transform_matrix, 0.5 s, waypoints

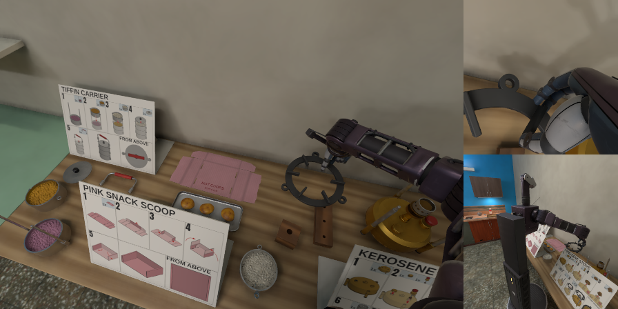R 513 -355 186, -14 12 -98, 63 -75 -18, 36, tips 13 15 105, 21 64 105, 6 64 105, -9 36 47, -18 35 43. Base. Camera 128 -11 760, 62 -5 -78, -8 -100 0
matrix: 0.761 0.633 -0.140 0.513 0.648 -0.752 0.119 -0.355 -0.030 -0.181 -0.983 0.186; gripper: 0.036; thumb: 0.013 0.015 0.105; index: 0.021 0.064 0.105; middle: 0.006 0.064 0.105; ring: -0.009 0.036 0.047; little: -0.018 0.035 0.043
base: 0.000 0.000 0.000

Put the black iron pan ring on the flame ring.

matrix: 0.786 0.593 -0.174 0.434 0.617 -0.769 0.167 -0.510 -0.034 -0.238 -0.971 0.276; gripper: 0.020; thumb: 0.016 0.053 0.089; index: 0.018 0.045 0.100; middle: 0.005 0.043 0.097
